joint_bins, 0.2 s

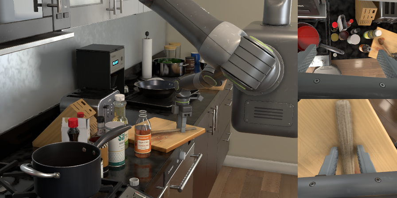R joints 39 50 12 44 -70 -86, 477 -680 22, 2 2 -100, -64 77 0, 33. L joints 121 -7 27 26 -113 37, 603 -127 669, 37 -17 -92, -10 -99 14, 110. Torso joints 918. Camera -4 1257 706, 30 -92 -26, -95 -32 1

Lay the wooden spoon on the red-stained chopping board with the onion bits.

107 132 171 135 109 147 94 127 128 130 128 127 129 255 128
